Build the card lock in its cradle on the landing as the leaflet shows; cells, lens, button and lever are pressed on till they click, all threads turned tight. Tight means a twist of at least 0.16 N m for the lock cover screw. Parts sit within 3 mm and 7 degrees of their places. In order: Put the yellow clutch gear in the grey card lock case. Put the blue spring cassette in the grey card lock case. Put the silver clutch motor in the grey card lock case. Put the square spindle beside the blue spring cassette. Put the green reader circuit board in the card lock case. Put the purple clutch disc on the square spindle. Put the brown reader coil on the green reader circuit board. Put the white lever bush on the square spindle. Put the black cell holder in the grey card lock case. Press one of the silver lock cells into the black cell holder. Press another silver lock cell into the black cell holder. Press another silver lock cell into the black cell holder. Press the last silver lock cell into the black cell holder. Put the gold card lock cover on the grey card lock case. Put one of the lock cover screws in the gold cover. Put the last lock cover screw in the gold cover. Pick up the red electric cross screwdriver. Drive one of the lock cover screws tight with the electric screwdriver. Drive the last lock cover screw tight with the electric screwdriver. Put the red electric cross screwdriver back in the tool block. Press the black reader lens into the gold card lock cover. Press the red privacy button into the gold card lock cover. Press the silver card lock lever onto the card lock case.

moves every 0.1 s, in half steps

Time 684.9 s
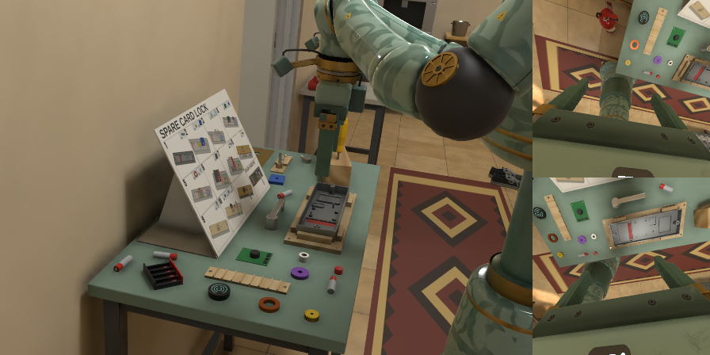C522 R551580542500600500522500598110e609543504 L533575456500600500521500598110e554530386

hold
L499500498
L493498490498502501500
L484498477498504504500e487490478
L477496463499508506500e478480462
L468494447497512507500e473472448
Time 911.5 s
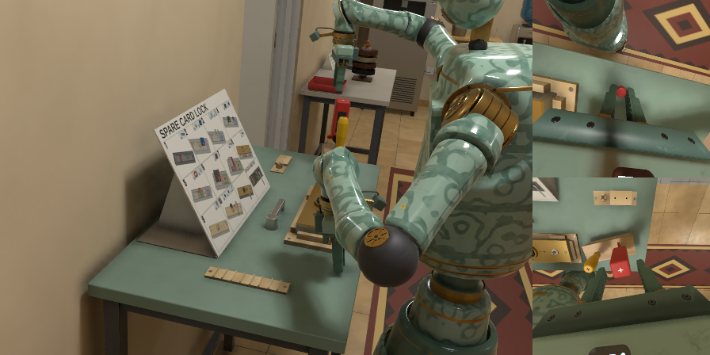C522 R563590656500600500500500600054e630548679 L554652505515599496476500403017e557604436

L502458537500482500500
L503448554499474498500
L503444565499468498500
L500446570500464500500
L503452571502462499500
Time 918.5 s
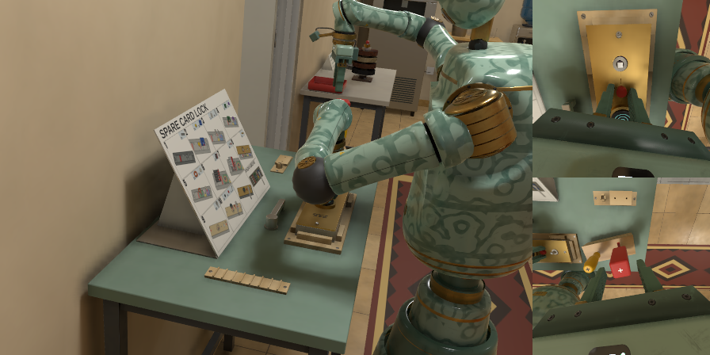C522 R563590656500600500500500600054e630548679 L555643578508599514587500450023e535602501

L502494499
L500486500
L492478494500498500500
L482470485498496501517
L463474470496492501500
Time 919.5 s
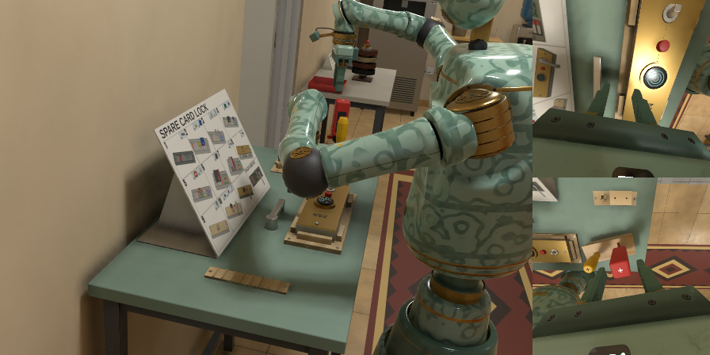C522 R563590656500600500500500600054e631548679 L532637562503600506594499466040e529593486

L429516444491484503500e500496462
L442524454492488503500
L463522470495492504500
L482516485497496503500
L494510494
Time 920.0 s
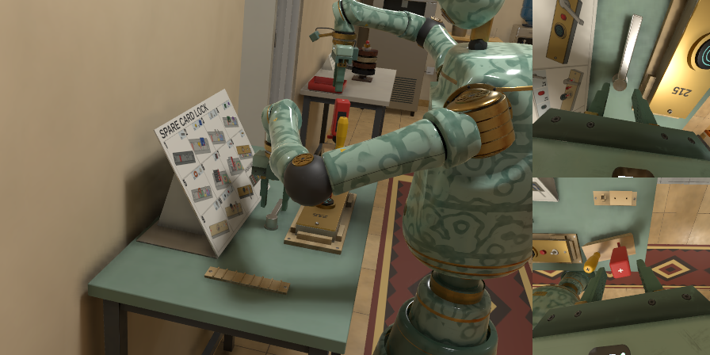C522 R563590656500600500500500600054e631548679 L519642551500600500597500475040e529593479

hold
hold
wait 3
L503500501
hold
hold
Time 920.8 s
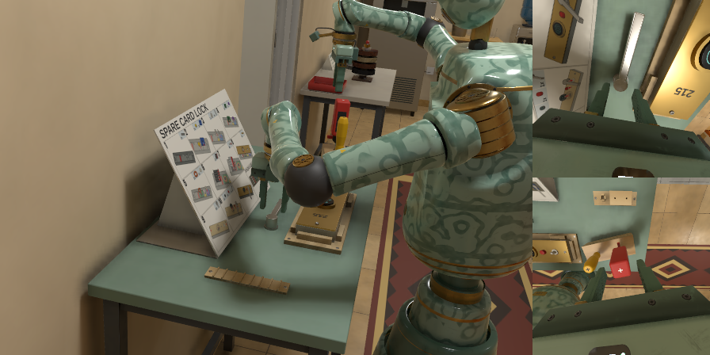C522 R563590656500600500500500600054e630548679 L519643551500600500597500475040e529594479

L501510502
L499524503
L499534503500502500500
L501536502
L502528499
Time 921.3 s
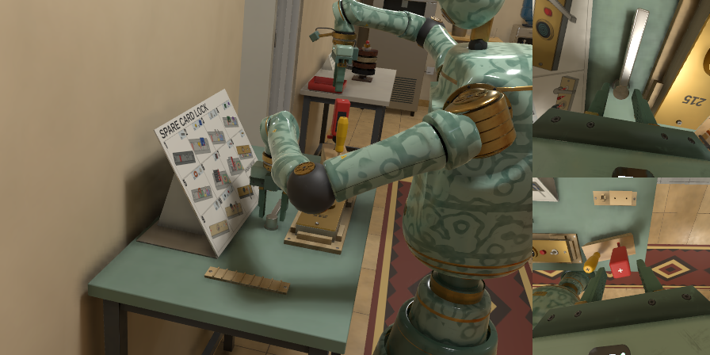C522 R563590656500600500500500600054e630548679 L519650552500600500597500474040e531598480

L500518500
L500508500
L500502500
hold
L502500499500500500479
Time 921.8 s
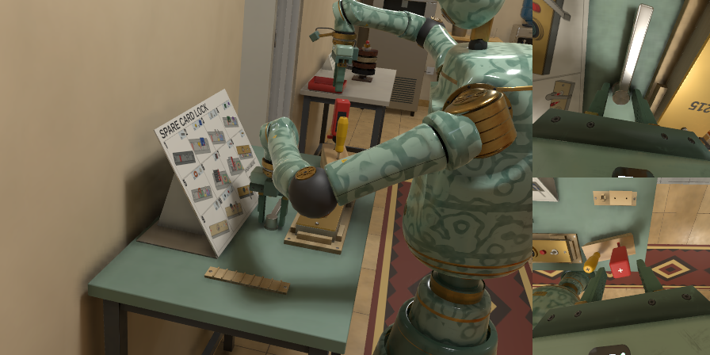C522 R563590656500600500500500600054e630548679 L518652552500600500597500474040e532600480

hold
hold
L500498500
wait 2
L502492499
L502482499
L503470503500504500500
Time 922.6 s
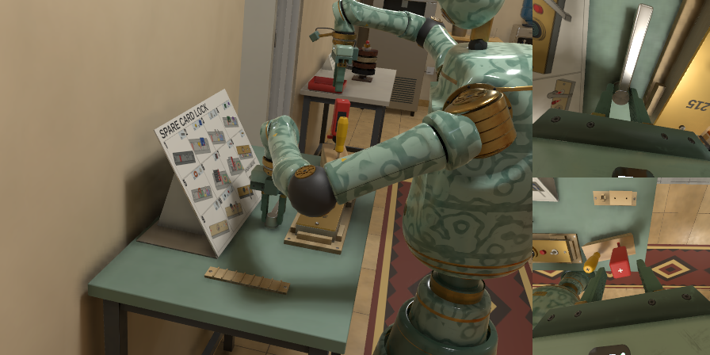C522 R563590656500600500500500600054e630548679 L519651552500600500597500474027e532599480

L509460508500510500500
L520452516500520500500
L528448527502530499500
L535448535502540499500e490480533
L540450537500544500500e492482540
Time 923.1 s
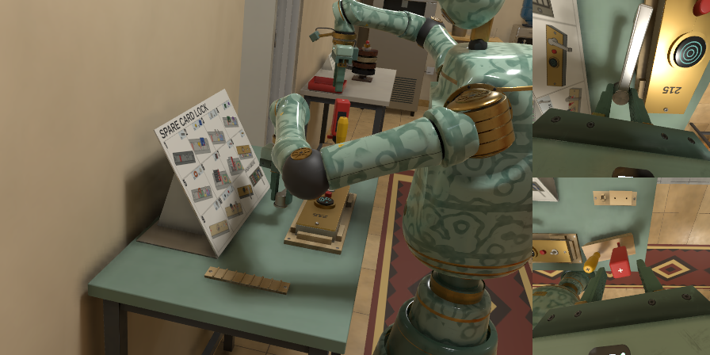C522 R563590656500600500500500600054e630548679 L524638557500600500588500452027e528592485

L540460539500546500500
L540468539500546500500
L542482539499546498500
L540490539500546500500
L540496539502546499500
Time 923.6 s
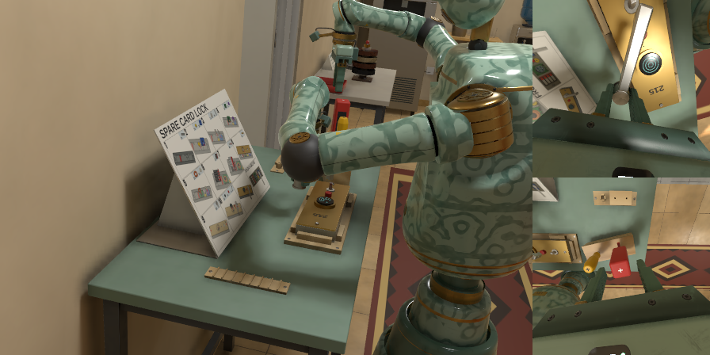C522 R563590656500600500500500600054e630548679 L536631568500600499558500419027e528589497

L540498537502546499500
L540498537500546500500e517516545
L540498539500546500500
L542500539502544499500
L542500537502544499500
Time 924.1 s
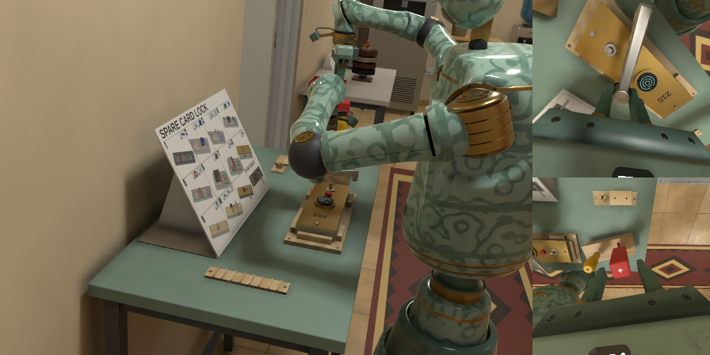C522 R563590656500600500500500600054e630548679 L547631579500600500517500402027e533592510

L540498537500546500500
L538500538500544500500
L534506531502538499500e527522535
L527510523502530499500
L517512513500516500500
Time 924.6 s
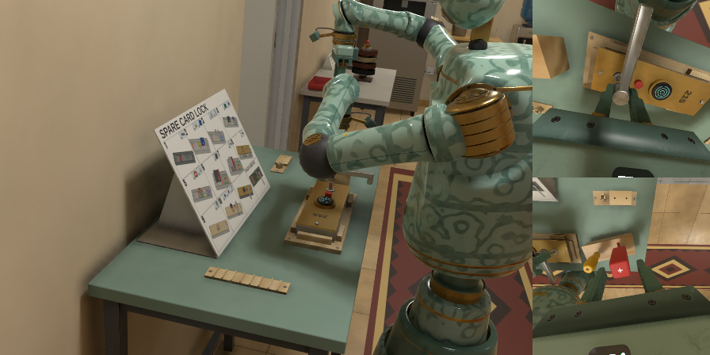C522 R563590656500600500500500600054e630548679 L556632588500600500479500402027e539596520

L508510506500508500500
L503506501
hold
hold
hold
L501502497
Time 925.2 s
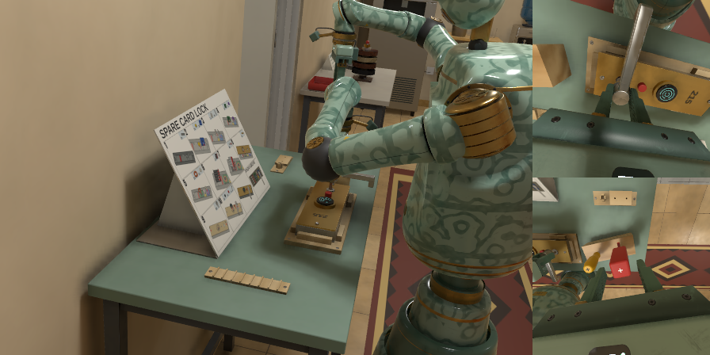C522 R563590656500600500500500600054e630548679 L557634589500600500476500403027e540598521

L501506497
hold
L500502500
hold
L501500497
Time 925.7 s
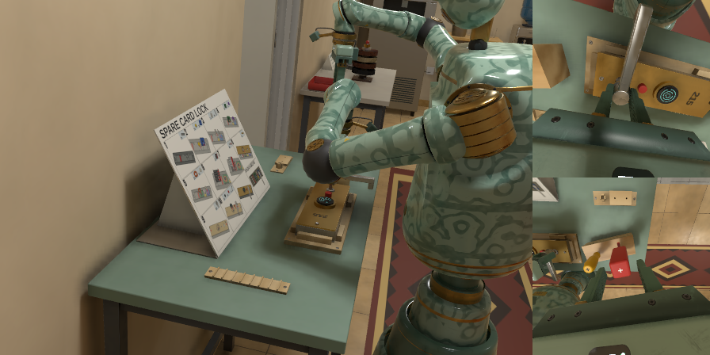C522 R563590656500600500500500600054e630548679 L557635589500600500476500403027e541599521

L501500497
L502502499
hold
L500502500
L500504500
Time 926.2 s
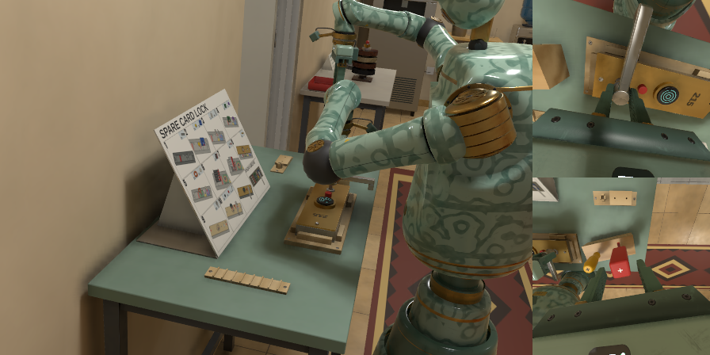C522 R563590656500600500500500600054e630548679 L557636589500600500476500403027e541600520

L500508500
L500508500501500502500
L499512498
L500498500
hold
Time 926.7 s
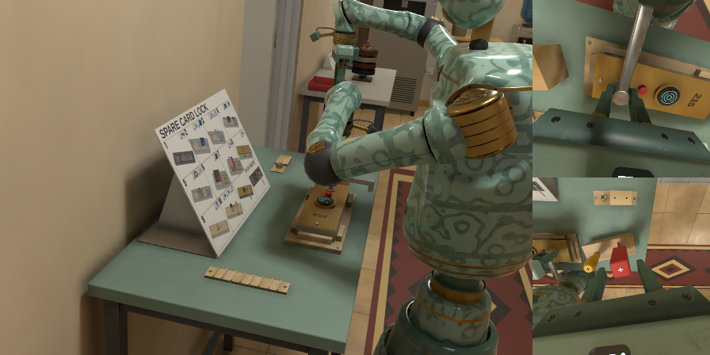C522 R563590656500600500500500600054e630548679 L557637589499600500476500403027e541600520

L500500500
hold
hold
hold
hold
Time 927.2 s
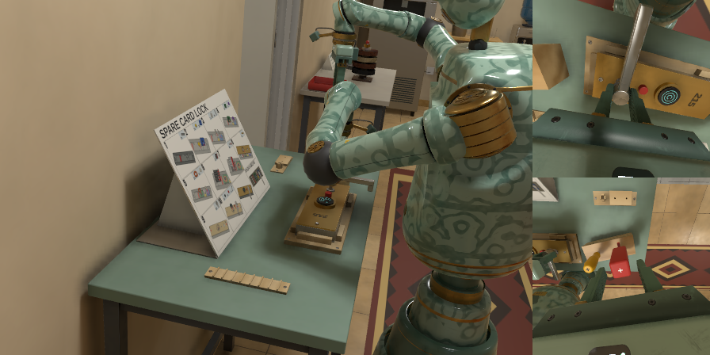C522 R563590656500600500500500600054e630548679 L557637589499600500476500403027e541600520

L501502497
L503506497499498498500
L503510497
L501514497
L499498498
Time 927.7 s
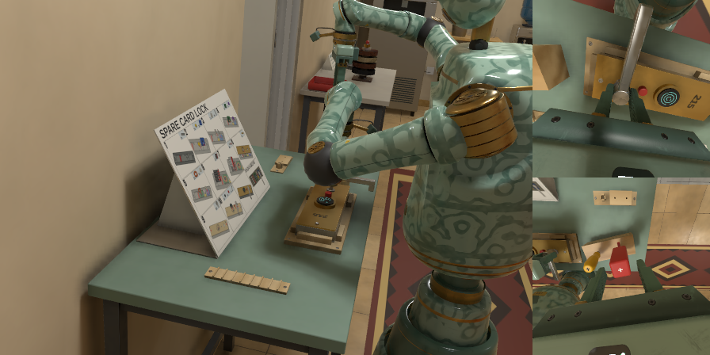C522 R563590656500600500500500600054e630548679 L558637589500600500476500403027e541600520

hold
hold
hold
hold
hold
L500500500
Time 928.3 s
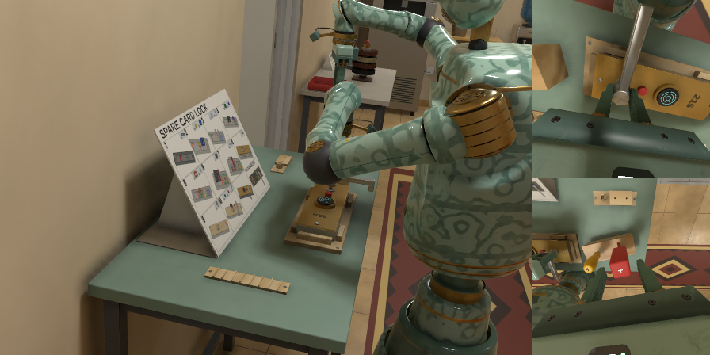C522 R563590656500600500500500600054e630548679 L558637589500600500477500403027e541600520

L502504499500502500500
L503506501
L502508499
L502508499
L502508499
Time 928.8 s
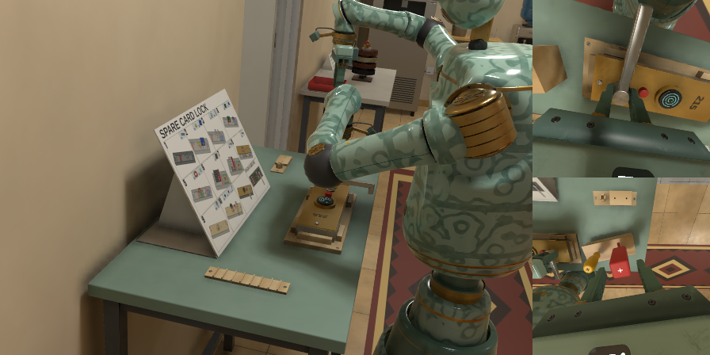C522 R563590656500600500500500600054e630548679 L558639589500600500476500403027e542601520

L500508500
L499508498
L501504497
L499502498
hold
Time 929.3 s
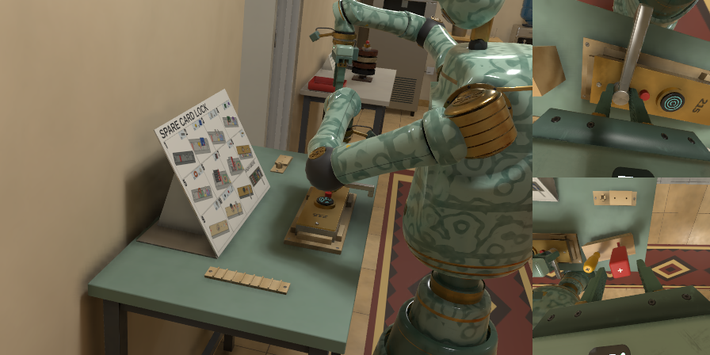C522 R563590656500600500500500600054e631548679 L558641589500600500476500403027e543603520

hold
L499500498501500502510
L499500498501500502506
hold
hold
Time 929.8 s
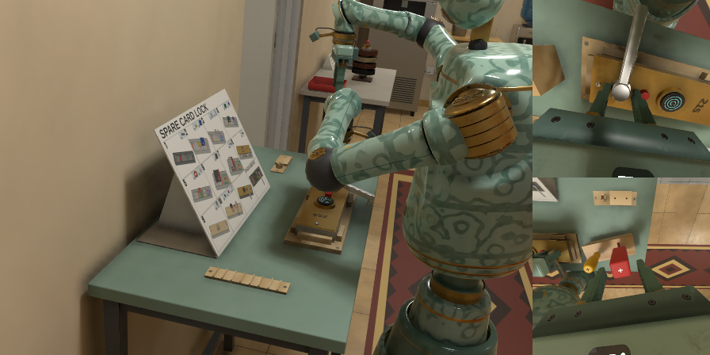C522 R563590656500600500500500600054e630548679 L558641589499600500476500403037e543603519

hold
hold
L500496500
L500478500
L502456499
